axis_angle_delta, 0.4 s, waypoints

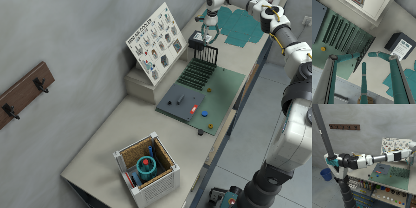R 576 -678 191, 7 0 -100, -1 -100 0, 31, tips 0 -21 200, 19 11 199, -19 11 199. Base. Camera 148 586 1217, 36 -52 -78, -87 -49 -7

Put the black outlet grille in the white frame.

position: -0.1 -0.3 -2.2; rotation: -0.78 -0.62 0.09 0.3; gripper: 1.4; thumb: 0.0 0.9 -0.2; index: -1.0 -0.5 -0.2; middle: 0.9 -0.5 -0.2
base: 0.0 0.0 0.0
